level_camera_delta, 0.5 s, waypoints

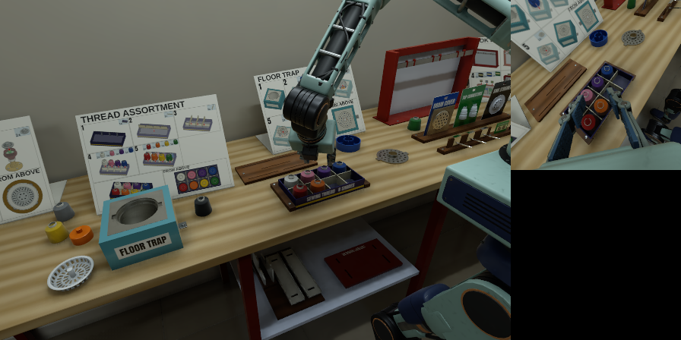R 139 404 701, 22 75 63, 94 0 -33, 50. Base. Camera 1339, -4 52 85, 100 8 0

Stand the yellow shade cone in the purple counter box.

R500500500 B496516500
